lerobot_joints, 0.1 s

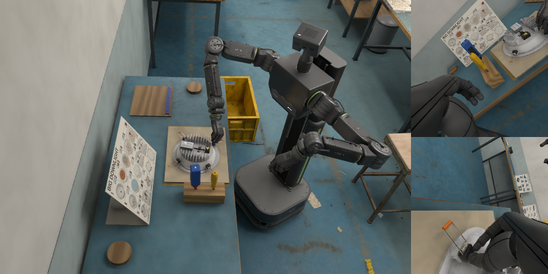R joints 107 39 -135 114 57 -11 -2, 486 -76 47, 43 2 -90, -3 100 0, 0, tips 13 31 105, 14 49 106, 6 37 60, -8 34 53, -17 33 48. L joints 123 93 -107 126 92 -67 10, 418 330 229, 0 0 -100, -91 42 0, 53, tips 13 -7 104, 20 -72 105, 5 -72 105, -9 -34 55, -18 -32 50. Torso joints 687. Base. Camera 1214 919 1410, -38 -56 -74, -86 51 5
{"right_j1.pos": 106.7, "right_j2.pos": 38.6, "right_j3.pos": -135.2, "right_j4.pos": 114.0, "right_j5.pos": 57.4, "right_j6.pos": -11.3, "right_j7.pos": -1.6, "right_grip.pos": 0, "right_thumb_x.pos": 12.8, "right_thumb_y.pos": 30.9, "right_thumb_z.pos": 104.6, "right_index_x.pos": 13.6, "right_index_y.pos": 48.7, "right_index_z.pos": 105.6, "right_middle_x.pos": 5.5, "right_middle_y.pos": 36.8, "right_middle_z.pos": 59.5, "right_ring_x.pos": -8.3, "right_ring_y.pos": 33.7, "right_ring_z.pos": 52.8, "right_little_x.pos": -17.5, "right_little_y.pos": 32.8, "right_little_z.pos": 48.0, "left_j1.pos": 123.4, "left_j2.pos": 92.9, "left_j3.pos": -107.5, "left_j4.pos": 126.4, "left_j5.pos": 91.9, "left_j6.pos": -67.4, "left_j7.pos": 10.3, "left_grip.pos": 65, "left_thumb_x.pos": 13.2, "left_thumb_y.pos": -6.6, "left_thumb_z.pos": 104.3, "left_index_x.pos": 20.0, "left_index_y.pos": -71.9, "left_index_z.pos": 105.2, "left_middle_x.pos": 5.3, "left_middle_y.pos": -72.0, "left_middle_z.pos": 104.9, "left_ring_x.pos": -8.7, "left_ring_y.pos": -33.9, "left_ring_z.pos": 55.3, "left_little_x.pos": -18.2, "left_little_y.pos": -32.4, "left_little_z.pos": 49.6, "t1.pos": 686.6, "forward.pos": 0.0, "left.pos": 0.0, "turn_left.pos": 0.0}

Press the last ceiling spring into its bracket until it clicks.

{"right_j1.pos": 106.4, "right_j2.pos": 38.6, "right_j3.pos": -135.1, "right_j4.pos": 113.9, "right_j5.pos": 57.2, "right_j6.pos": -11.3, "right_j7.pos": -1.6, "right_grip.pos": 0, "right_thumb_x.pos": 12.8, "right_thumb_y.pos": 35.4, "right_thumb_z.pos": 102.6, "right_index_x.pos": 13.6, "right_index_y.pos": 44.1, "right_index_z.pos": 103.6, "right_middle_x.pos": 5.4, "right_middle_y.pos": 36.8, "right_middle_z.pos": 57.2, "right_ring_x.pos": -8.3, "right_ring_y.pos": 33.7, "right_ring_z.pos": 50.9, "right_little_x.pos": -17.1, "right_little_y.pos": 32.8, "right_little_z.pos": 46.4, "left_j1.pos": 123.4, "left_j2.pos": 92.9, "left_j3.pos": -107.5, "left_j4.pos": 126.4, "left_j5.pos": 91.9, "left_j6.pos": -67.4, "left_j7.pos": 10.3, "left_grip.pos": 66, "left_thumb_x.pos": 13.5, "left_thumb_y.pos": -5.8, "left_thumb_z.pos": 104.3, "left_index_x.pos": 20.0, "left_index_y.pos": -71.7, "left_index_z.pos": 105.2, "left_middle_x.pos": 5.2, "left_middle_y.pos": -72.0, "left_middle_z.pos": 104.9, "left_ring_x.pos": -8.8, "left_ring_y.pos": -33.9, "left_ring_z.pos": 54.5, "left_little_x.pos": -17.6, "left_little_y.pos": -32.6, "left_little_z.pos": 48.9, "t1.pos": 686.6, "forward.pos": 0.1, "left.pos": -0.1, "turn_left.pos": 0.0}
